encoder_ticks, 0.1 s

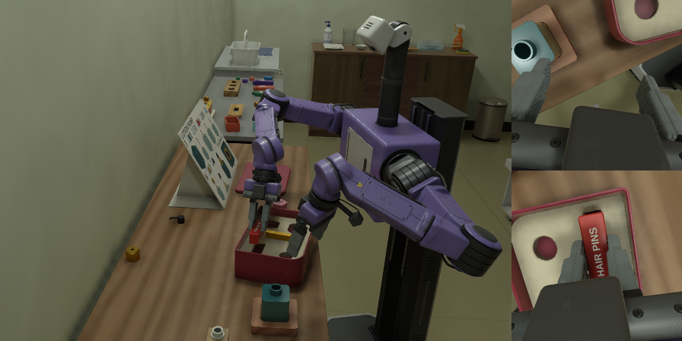R joints 106 2 81 84 -59 -73 40, 471 171 916, 17 34 -92, 89 -45 0, 24. L joints 150 98 52 129 -38 -117 25, 386 336 960, 18 -23 -96, -77 -63 1, 94. Torso joints 644. Base. Camera 724 1369 1617, -18 -90 -40, -98 19 3
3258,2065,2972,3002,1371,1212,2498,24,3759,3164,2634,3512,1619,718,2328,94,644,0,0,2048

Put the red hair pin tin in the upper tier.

3248,2053,2968,2991,1361,1223,2486,16,3759,3165,2634,3513,1619,718,2328,94,644,0,0,2048
